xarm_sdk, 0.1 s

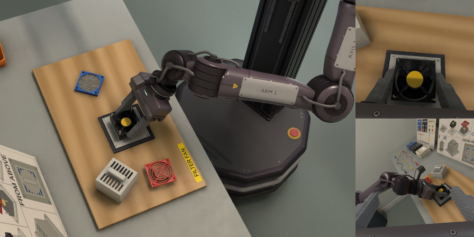R 383 -221 342, 53 79 -31, 67 -62 -41, 110. L 562 -13 43, 58 -23 -78, -37 -93 0, 59. Base. Camera 1061 514 1276, -41 -31 -86, -69 72 7
right.set_servo_cartesian([382.9, -221.3, 342.0, -126.7, -59.1, -1.5])
right.set_gripper_position(850)
left.set_servo_cartesian([562.2, -12.9, 43.4, -180.0, -38.5, -21.6])
left.set_gripper_position(458)
base.move(0.0, 0.0, 0.0)

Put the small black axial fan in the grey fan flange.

right.set_servo_cartesian([382.9, -221.4, 342.0, -126.9, -59.2, -1.3])
left.set_servo_cartesian([562.2, -12.9, 43.8, -180.0, -38.6, -21.6])
left.set_gripper_position(605)
